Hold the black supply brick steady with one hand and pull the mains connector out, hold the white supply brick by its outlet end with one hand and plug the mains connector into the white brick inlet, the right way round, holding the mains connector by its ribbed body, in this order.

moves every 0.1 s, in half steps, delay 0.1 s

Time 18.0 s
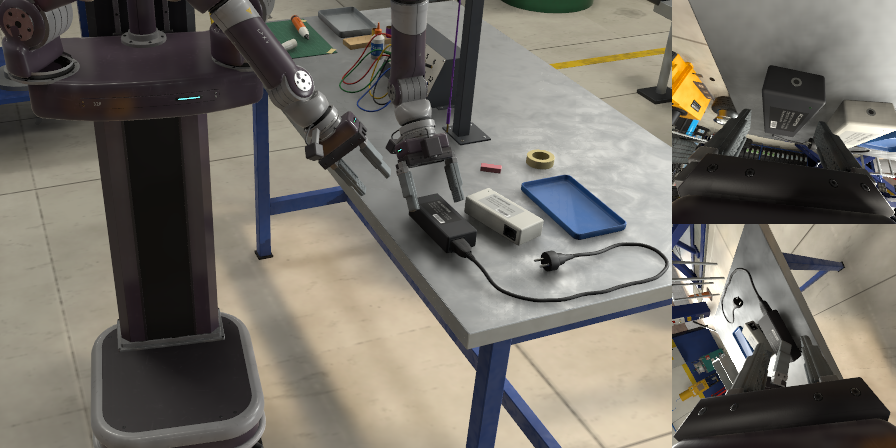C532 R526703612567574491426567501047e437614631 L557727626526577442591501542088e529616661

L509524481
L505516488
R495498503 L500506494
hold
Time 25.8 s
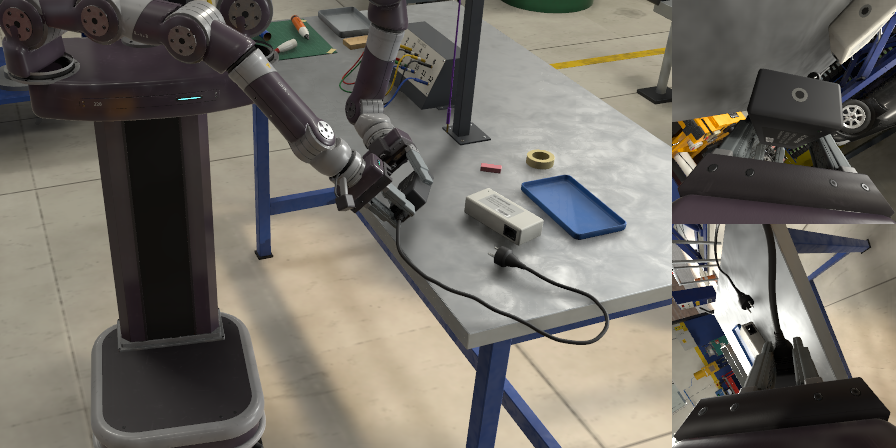C532 R540719608574567503433574500027e443639624 L544721630540537416568426499069e526631680

R490488455
R491492473
hold
R495498497
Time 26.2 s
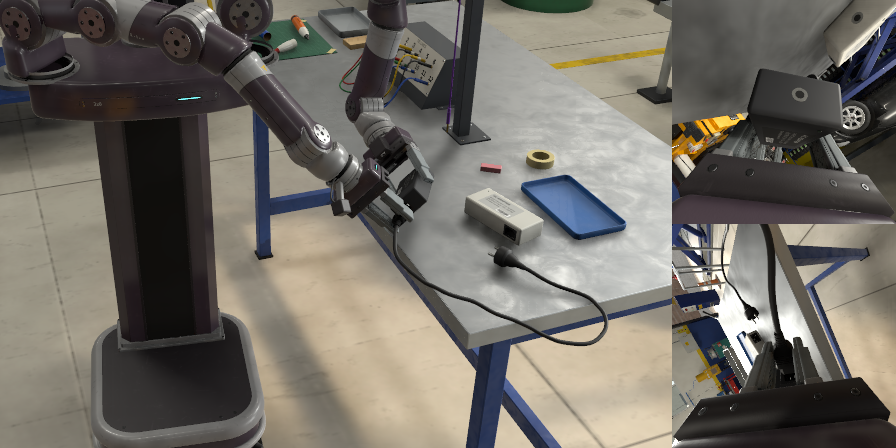C532 R538718600574567500433574500027e442639621 L545721632541538417567426499069e526631681

hold
R496496501
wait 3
R499496502
hold
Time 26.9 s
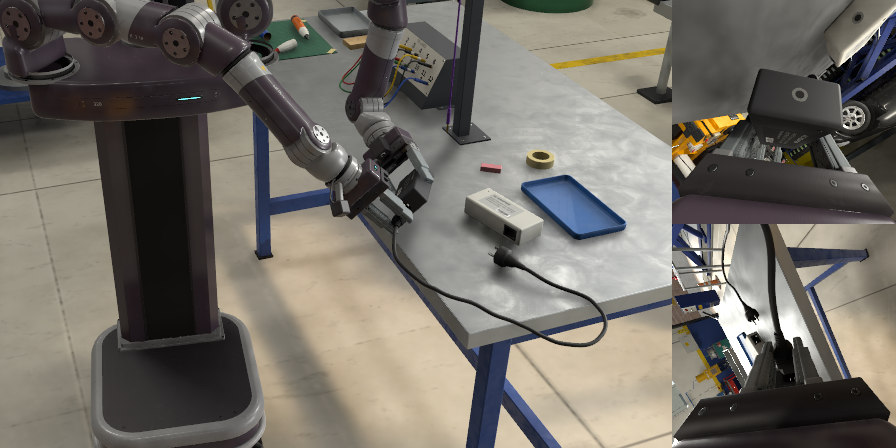C532 R538718600575567500433575500027e442639621 L545721632541538417567426499069e526631681

hold
hold
hold
L502498499503496505500
L506502498509490512500
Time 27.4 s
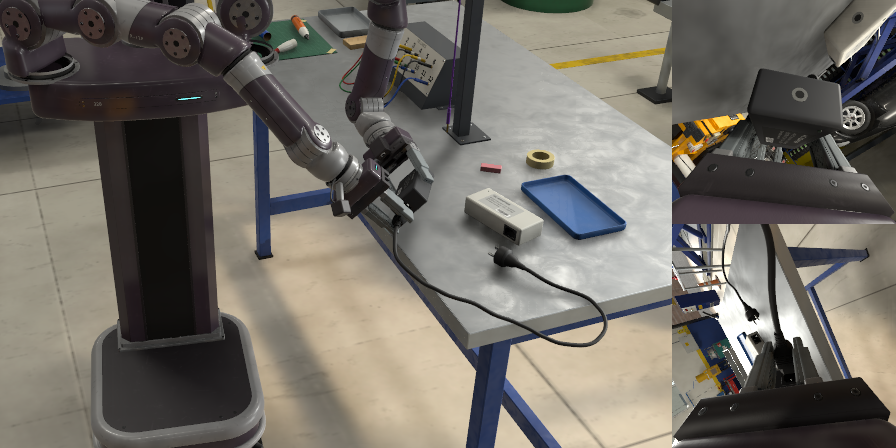C532 R539717600575567500433575500027e442639621 L545721632541538417568426499069e526631681

L509504495513486517500
L511504495513484519500
L511502495512482522500
L511502495511482524500
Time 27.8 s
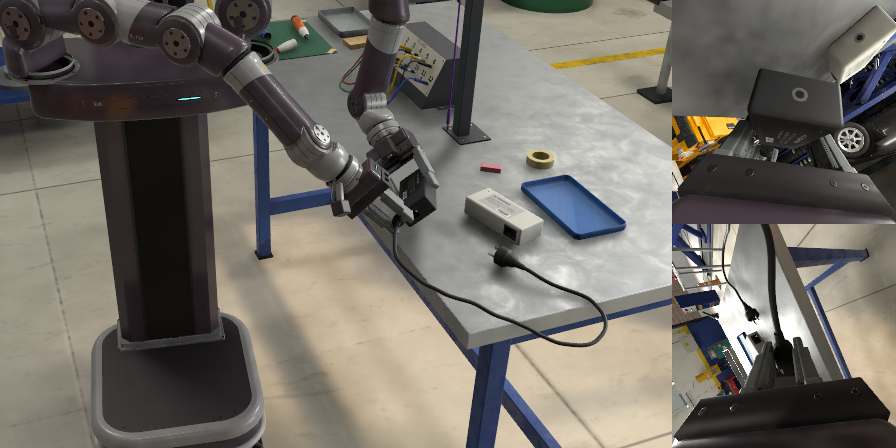C532 R539717600575567500433575500027e442639621 L548723630544553427578438501069e525624673

L511502495510482522500
L511502495508484523500
L509502495507484525500
L509502495505484526500
